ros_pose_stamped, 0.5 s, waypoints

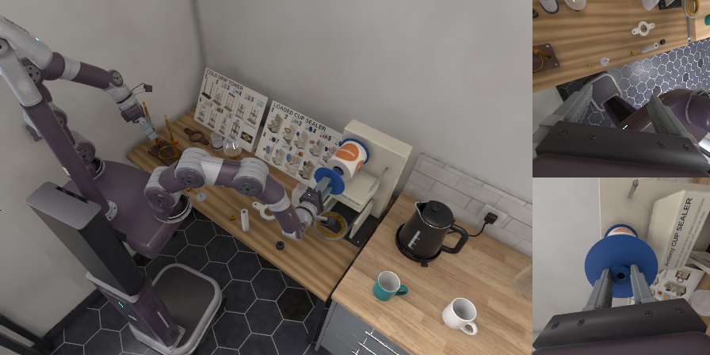R 394 -619 345, 99 -15 -1, -5 -25 -97, 33. L 280 45 438, 6 -43 -90, -62 -73 30, 94. Base. Camera -413 -777 1352, 57 28 -77, 44 -90 -1
right_pose: {position: {x: 0.3936, y: -0.6194, z: 0.3451}, orientation: {x: -0.527, y: 0.475, z: -0.589, w: 0.387}}
right_gripper: {position: 0.0325}
left_pose: {position: {x: 0.2797, y: 0.0451, z: 0.4375}, orientation: {x: 0.924, y: -0.312, z: 0.101, w: 0.198}}
left_gripper: {position: 0.0940}
base: {forward: 0.0000, left: 0.0000, turn_left: 0.000}

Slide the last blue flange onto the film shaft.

right_pose: {position: {x: 0.4107, y: -0.6231, z: 0.3450}, orientation: {x: -0.527, y: 0.476, z: -0.589, w: 0.386}}
right_gripper: {position: 0.0199}
left_pose: {position: {x: 0.2787, y: 0.0454, z: 0.4377}, orientation: {x: 0.924, y: -0.312, z: 0.101, w: 0.199}}
